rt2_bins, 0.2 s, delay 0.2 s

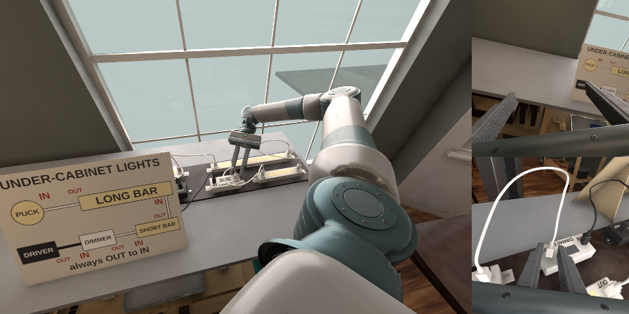R 418 -443 63, -32 77 -55, 92 38 0, 26. L 461 470 274, 76 -55 -35, -45 -83 32, 128. Base. Head -50 41. Camera 107 -65 568, 48 -58 -65, -77 -64 0

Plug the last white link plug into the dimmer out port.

0 136 117 139 126 128 128 204 128 128 128 128 128 128 0 128 128 128 128 128
